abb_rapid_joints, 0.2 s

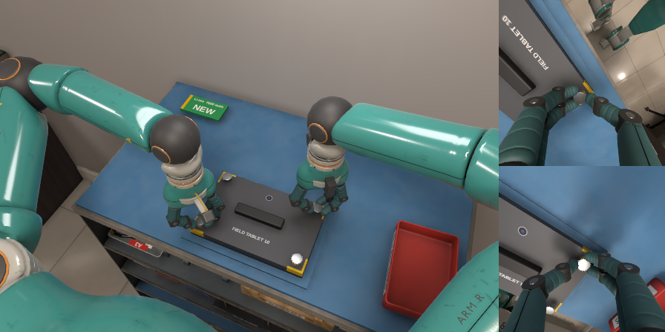R joints 144 59 -107 109 114 -72 124, 471 -99 53, -1 -1 -100, 59 -81 0, 9, tips 0 -13 145, 12 12 146, -12 14 146. L joints 120 63 -71 133 -76 89 -121, 355 99 52, 1 0 -100, -79 62 0, 9, tips 0 13 145, 12 -13 146, -12 -13 146. Torso joints 357. Base. Camera 64 -163 700, 55 27 -79, 41 -91 -4
T_ROB_R: MoveAbsJ [144.3,59.1,-106.8,108.8,114.3,-71.5,124.4], vmax, fine, tool0;
T_ROB_R: g_MoveTo 8.8;
T_ROB_R: Set_thumb [0.0,-12.9,144.7];
T_ROB_R: Set_index [11.5,11.9,145.9];
T_ROB_R: Set_middle [-11.5,13.9,146.3];
T_ROB_L: MoveAbsJ [120.4,63.1,-70.6,133.2,-76.2,89.1,-120.7], vmax, fine, tool0;
T_ROB_L: g_MoveTo 9.2;
T_ROB_L: Set_thumb [0.0,13.3,144.8];
T_ROB_L: Set_index [11.5,-13.4,146.4];
T_ROB_L: Set_middle [-11.5,-12.6,146.0];
Set_torso [357.1];
Set_base [0.0,0.0,0.0];

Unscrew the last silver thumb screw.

T_ROB_R: MoveAbsJ [141.4,60.2,-102.9,109.3,112.5,-73.6,96.7], vmax, fine, tool0;
T_ROB_R: g_MoveTo 0.0;
T_ROB_R: Set_thumb [0.0,-1.0,139.2];
T_ROB_R: Set_index [11.5,2.5,142.4];
T_ROB_R: Set_middle [-11.5,2.9,142.3];
T_ROB_L: MoveAbsJ [122.5,63.5,-72.9,133.4,-75.8,87.3,-92.3], vmax, fine, tool0;
T_ROB_L: g_MoveTo 0.0;
T_ROB_L: Set_thumb [0.0,0.7,139.3];
T_ROB_L: Set_index [11.5,-3.6,143.4];
T_ROB_L: Set_middle [-11.5,-3.2,142.5];
Set_base [0.1,0.1,0.0];
